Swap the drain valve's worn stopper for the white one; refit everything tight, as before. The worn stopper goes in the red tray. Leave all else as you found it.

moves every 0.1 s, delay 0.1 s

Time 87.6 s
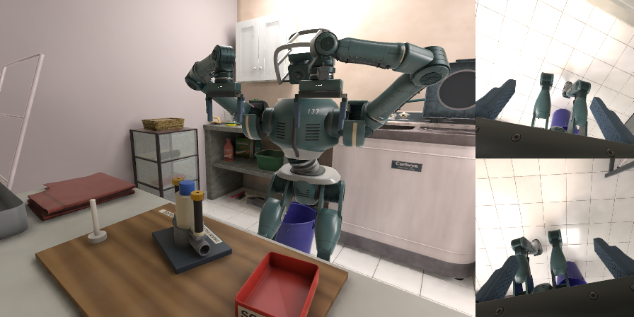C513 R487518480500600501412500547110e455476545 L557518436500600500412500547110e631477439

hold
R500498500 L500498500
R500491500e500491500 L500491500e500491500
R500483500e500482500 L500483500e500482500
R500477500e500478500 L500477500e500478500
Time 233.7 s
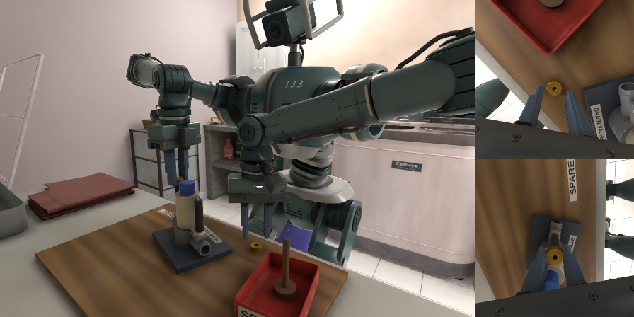C513 R465544388499600501571500570023e430477452 L509566370500600500400500495032e568491329

R500500499499554499500e503490501
R500500499499554499500
R500500499499555499500
R500500499499554500500
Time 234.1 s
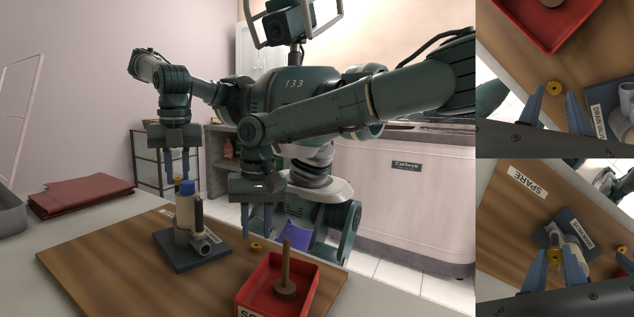C513 R465544388500600501600500495023e432473452 L509566370500600500400500495032e568491329

R500500499499554500500e505488502
R500500499499554500500
R499500499499554500500
R499500499499554500500
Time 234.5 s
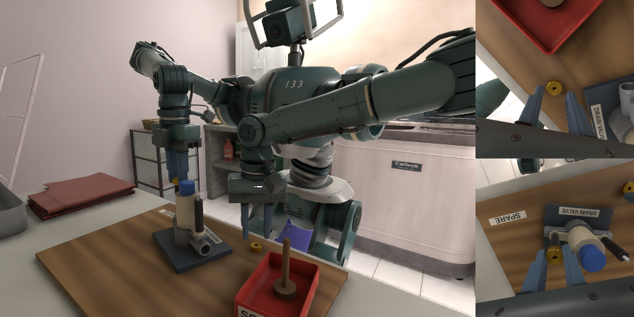C513 R466544388500600501564501423023e434468452 L509566370500600500400500495032e568491329

R499500500499554500500
R499500500499554500500e508485501
R499500500499554500500
R499500500499554500500
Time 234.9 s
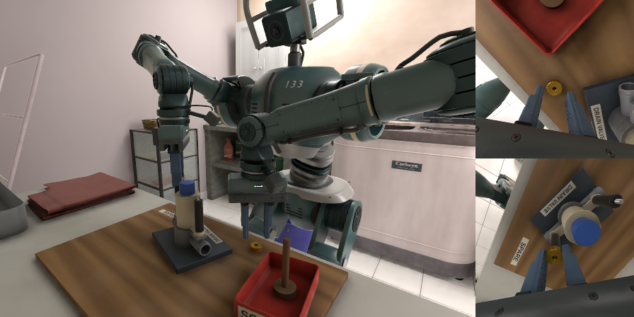C513 R466544388501600501486501401023e437462452 L509566370500600500400500495032e568491329

R499500500499550500510
R499500500499531501509
R499500500
R499500500500501500500
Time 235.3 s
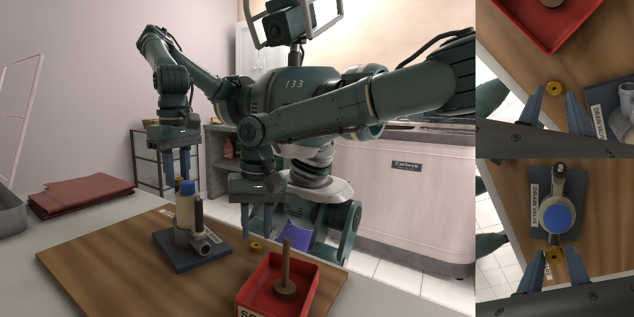C513 R466544388500600500434500425032e440459451 L509566370500600500400500495032e568491329

hold
hold
hold
hold
R501500500500477500500
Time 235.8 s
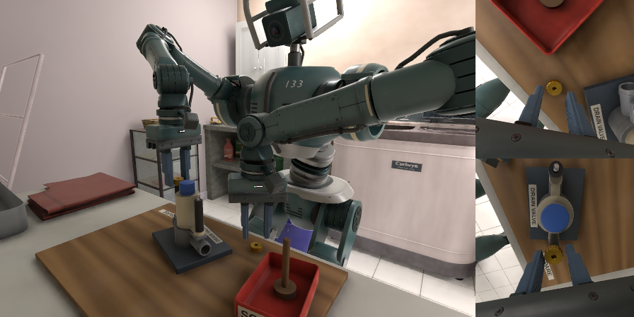C513 R465544388500600500434500425032e440459451 L509566370500600500400500495032e568491329

R501500500500454500500
R500500500500447500500
R500500500500446500500
R500500500500446501500e493511501
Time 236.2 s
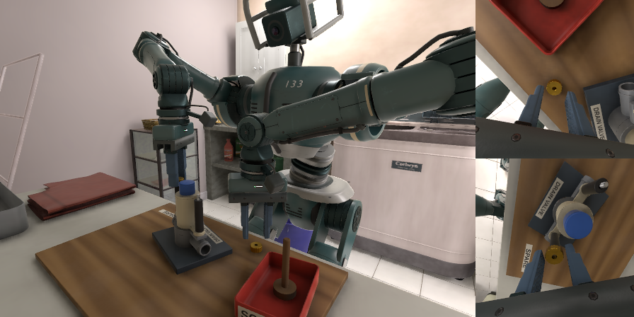C513 R466544388500600500503500400032e436465452 L509566370500600500400500495032e568491329

R500500500500446501500
R501500500500446500500
R500500500500446500500
R500500500500446500500e495509501
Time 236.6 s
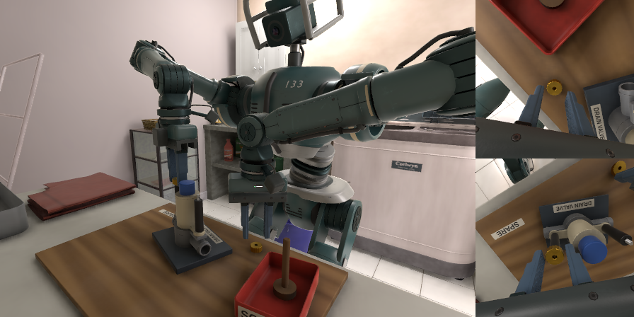C513 R465544388500600500576500434032e433470452 L509566370500600500400500495032e568491329

R500500500500446500500
R500501500500446500500
R500500500500446500500
R500500500500446500500e497507500
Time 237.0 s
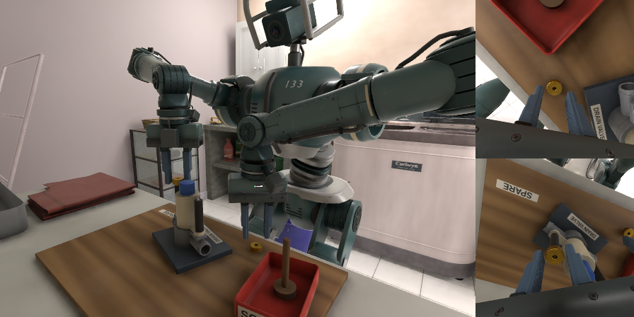C513 R465544388500600500600500501032e431474452 L509566370500600500400500495032e568491329

R501500500500446500500
R501500500499446500500
R500500500499446500500
R500500500500446501500
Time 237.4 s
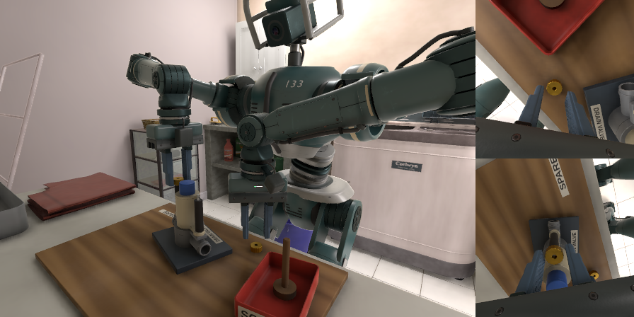C513 R466544388500600500567500574032e429478452 L509566370500600500400500495032e568491329

R500500500500446501500e499505499
R500500500500446500500
R500500500500446500500 L500500500
R500501500500446500500
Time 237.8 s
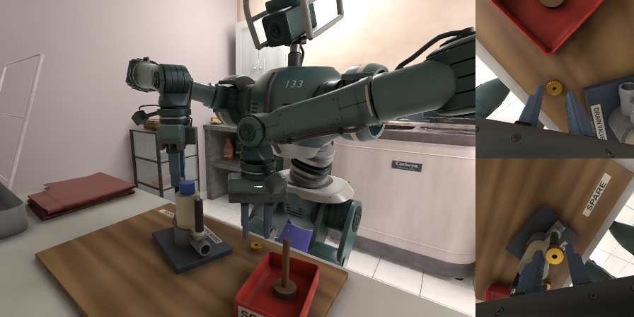C513 R466544388500600500480500598032e428482452 L509566370500600500400500495032e568491329

R500501500500447501500e499505499
R500500500500446501500
R500500500500446500500
R500500500500446500500
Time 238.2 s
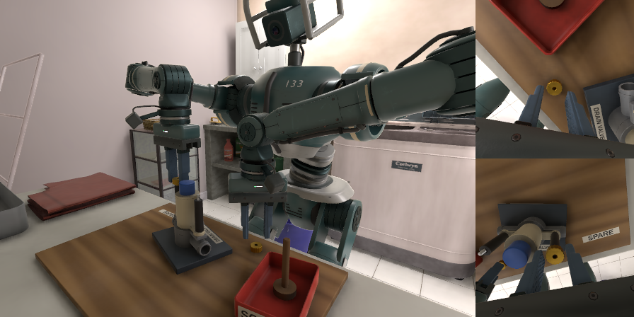C513 R465544388500600500415500552032e427485452 L509566370500600500400500495032e568491329

R500500500500450500500e500503499
R500500500500469500500
R500500500500489500500
R500500500
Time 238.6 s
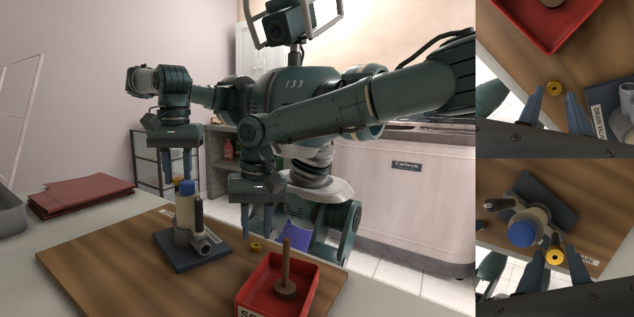C513 R465544388500600500400500507032e427486452 L509566370500600500400500495032e568491329

R501500500500500500468
hold
hold
hold
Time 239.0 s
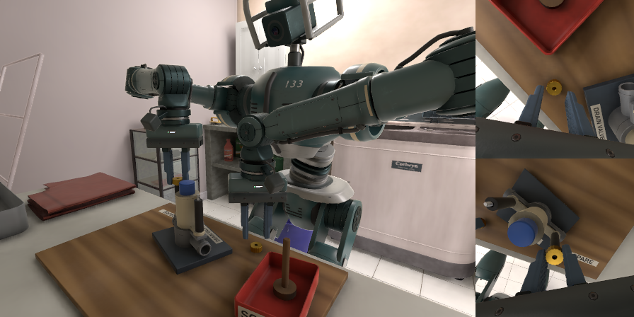C513 R465544388500600500400500506023e427486452 L509566370500600500400500495032e568491329

R501500499500504500500
R501500499500523500500
R501500500500544500500
R501500500500553500500
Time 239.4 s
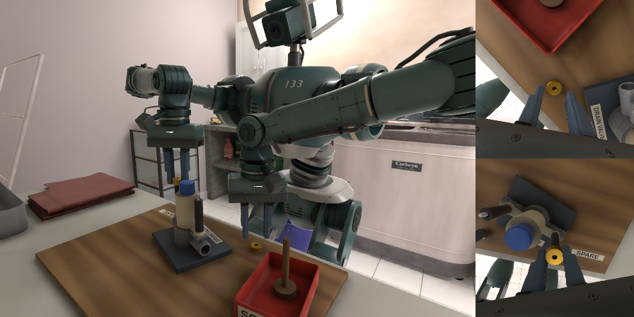C513 R465544388500600500408500539022e427485452 L509566370500600500400500495032e568491329

R501500500500554500500e501493501
R500500500500554499500
R500500500500554499500
R500500500500554499500e502491501
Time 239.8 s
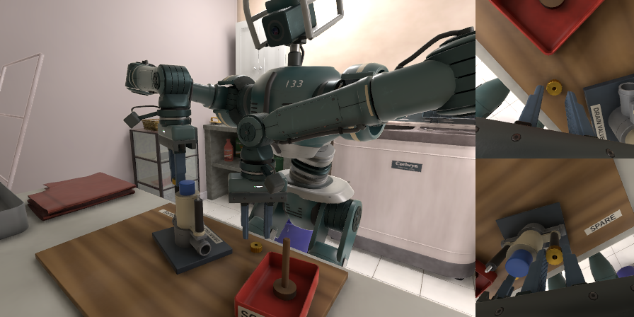C513 R465544388500600500467500594022e428483452 L509566370500600500400500494032e568491329

R500500500500554499500
R500500500500554499500
R500500500500554499500
R500500500500554499500
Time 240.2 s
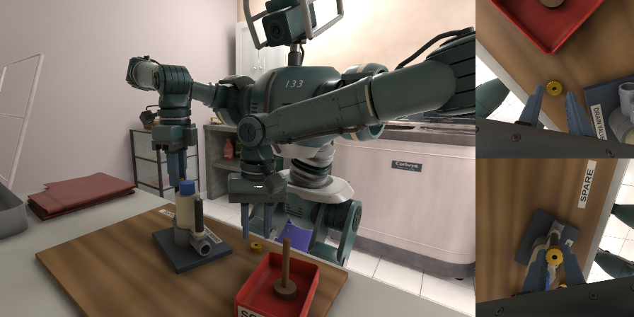C513 R465544388500600501547500588022e429479452 L509566370500600500400500495032e568491329

R500500500499554499500e503490501
R500500500499554499500
R500500500500554499500
R500500500500554499500
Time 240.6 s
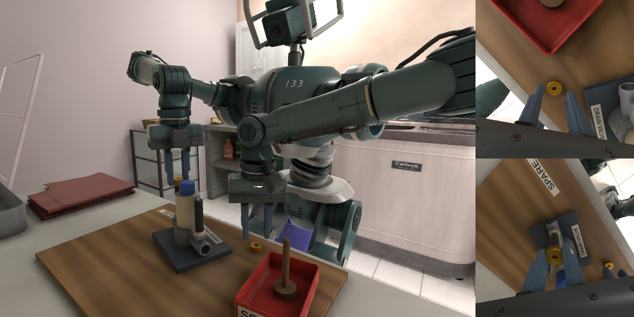C513 R465544388500600500594500535022e430476452 L509566370500600500400500495032e568491329

R500500500499554499500
R500500500499554499500e505488501
R500500500499554499500
R500500500499554499500
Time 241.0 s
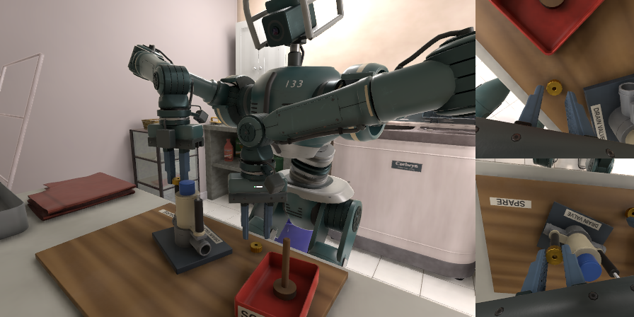C513 R465544388500600501589501455022e432472452 L509567370500600500400500495032e568491329

R500500500499554499500
R500499500499554500500
R500499500499554500500
R500499500499554500500e508486500
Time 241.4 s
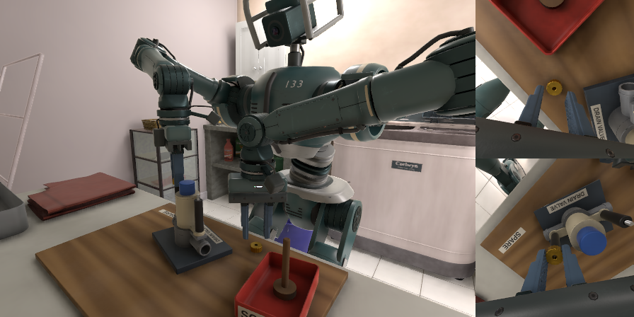C513 R466544388500600501527501404022e434467452 L509566370500600500400500495032e568491329

R500499500499554500500
R499499500499554500500
R499500500499550500510
R499499500499531500500
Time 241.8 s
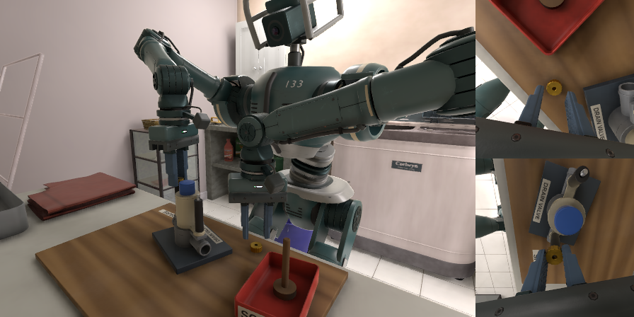C513 R466544388500600501448501414022e438462451 L509566370500600500400500495032e568491329

R499499500499511500500
hold
hold
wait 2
R501501500500478500500
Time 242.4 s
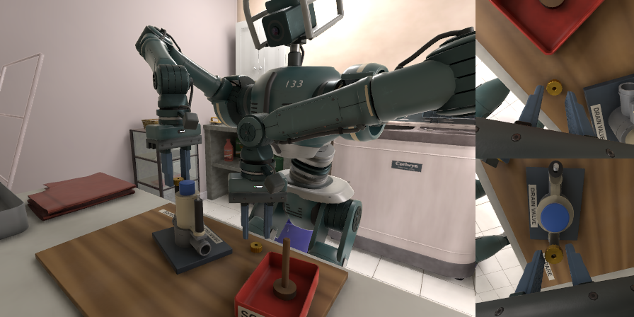C513 R465544388500600500433500426032e439460452 L509566370500600500400500495032e568491329

R501501500500457501500
R500500500500451501500
R500500500500451500500e494510500
R500500500500450500500
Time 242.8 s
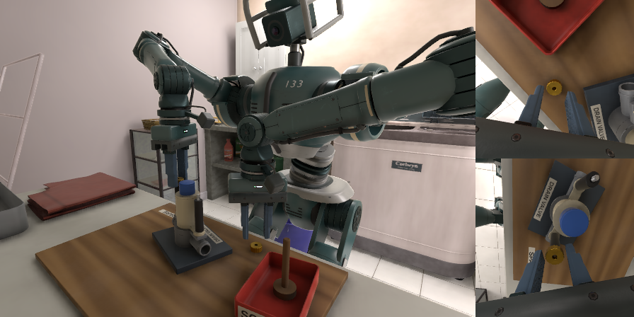C513 R466544388500600500487500401032e436465452 L509566370500600500400500495032e568491329

R500500500500450500500
R500500500500451501500
R500500499500451501500
R500500500500451500500
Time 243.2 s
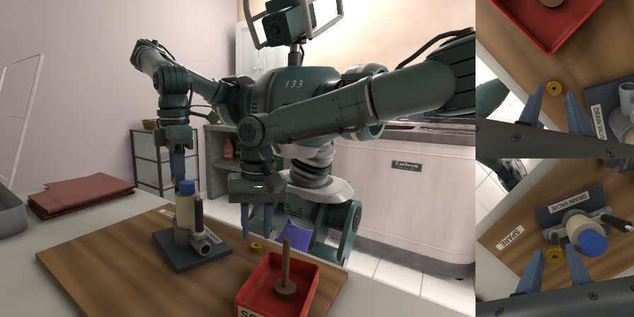C513 R465544388500600500552500414032e433468452 L509566370500600500400500495032e568491329

R500500500500451500500e496508501
R500500500500450500500
R501500500500450500500
R500501500500451500500
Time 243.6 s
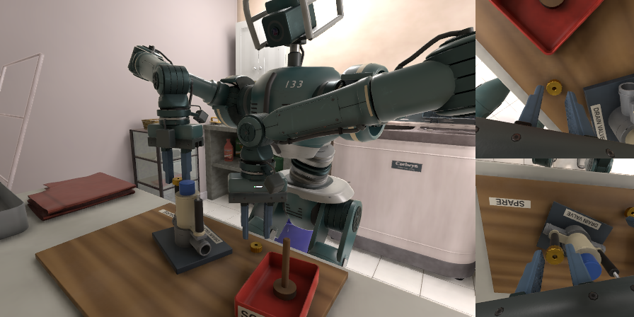C513 R465544388500600500599500483032e431474452 L509566370500600500400500495032e568491329

R500500500500450501500
R500500500500450500500e498505500
R500500500500451500500
R500500500500451500500
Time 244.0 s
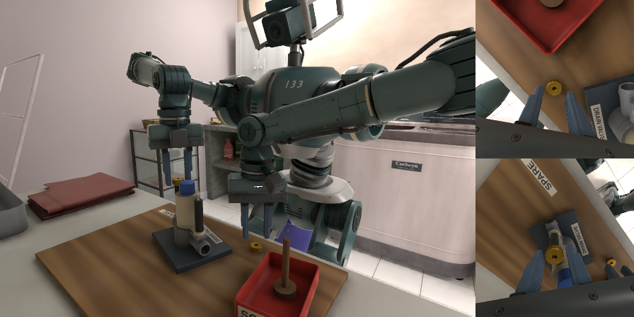C513 R465544388500600500588500548032e430477452 L509566370500600500400500495032e568491329

R501500500500450500500
R500500500500450500500
R500500500499450500500e499505499
R500500500499450500500
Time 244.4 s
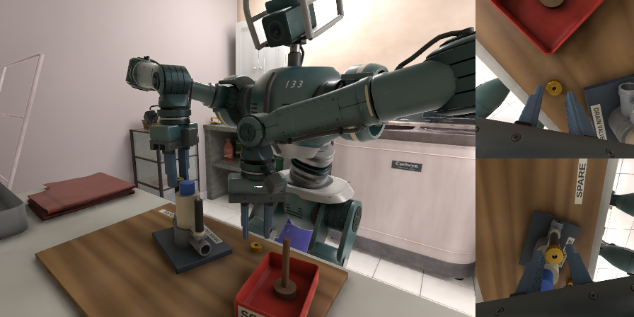C513 R466544388500600500531500595032e429481452 L509566370500600500400500495032e568491329

R500500500500454501500
R500501500500472501500
R500500500500490500500
R500500500
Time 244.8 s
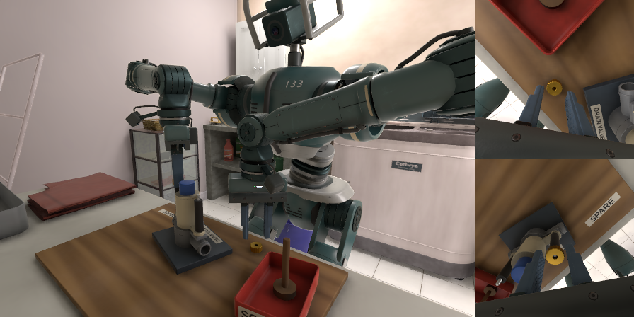C513 R465544388500600500470500595032e428483452 L509566370500600500400500495032e568491329

R500500500500501500468
hold
R500500500500500500500
hold
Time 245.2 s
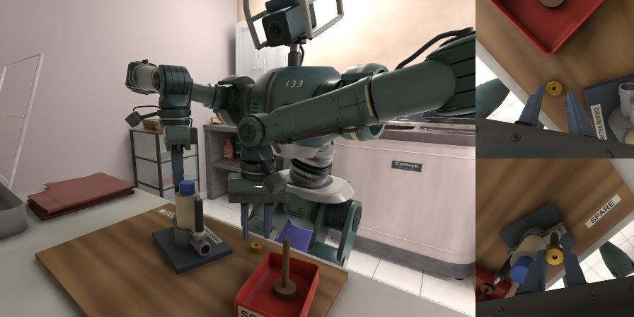C513 R465544388500600500469500595023e428483452 L509566370500600500400500495032e568491329

R500500500500503500500
R500500500500521500500
R500500500500539499500
R500500500500546499500e502493500
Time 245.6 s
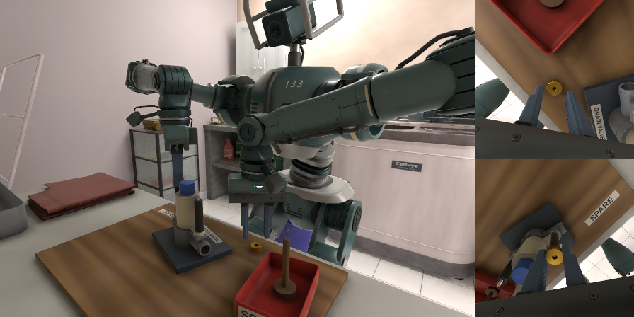C513 R465544388500600500490500600022e428482452 L509566370500600500400500495032e568491329

R500500500500548499500
R500500500500549499500
R500500500500549499500
R500501500500548499500e503490501
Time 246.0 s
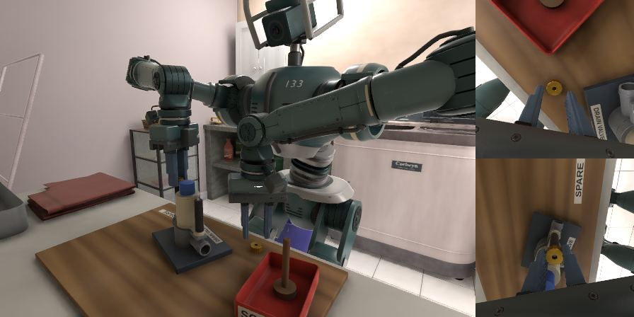C513 R465544388499600500559500580022e429479452 L509566370500600500400500495032e568491329

R500501500500548499500
R500501500500548499500
R500501500499548499500
R500501500499548499500
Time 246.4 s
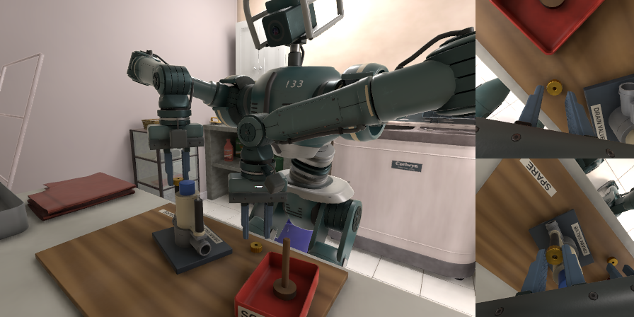C513 R465544388500600500596500528022e430475452 L509566370500600500400500495032e568491329

R500501500500548499500
R500501500500548499500
R500501500500549499500e505489500
R500501500499549499500
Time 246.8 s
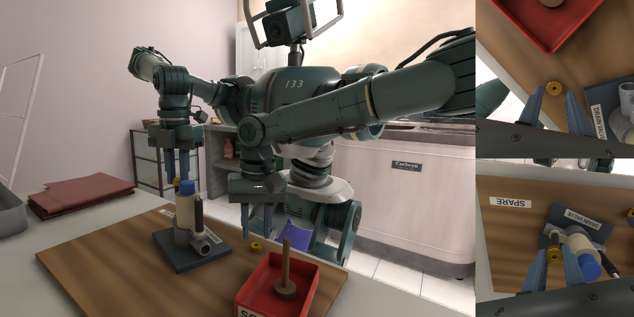C513 R465544388500600500586501448022e432471452 L509566370500600500400500495032e568491329

R500501500499548499500
R500502500499548499500
R500502500499548499500
R500502500499543499500
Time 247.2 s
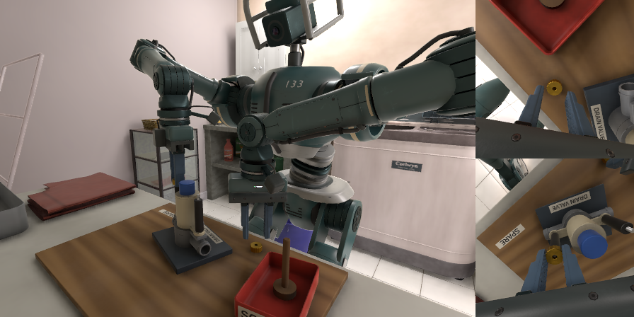C513 R465544388500600501537501407022e434468452 L509566370500600500400500495032e568491329

R500503500499536499500
R500503500499521500500
R500503500499507500500
hold
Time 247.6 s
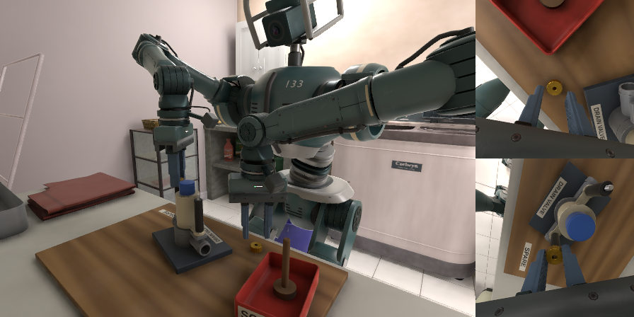C513 R466544388500600501485501401022e436465452 L509566370500600500400500495032e568491329

hold
R500503500499499500510 L500505500
L500511500
L500514500500499500500
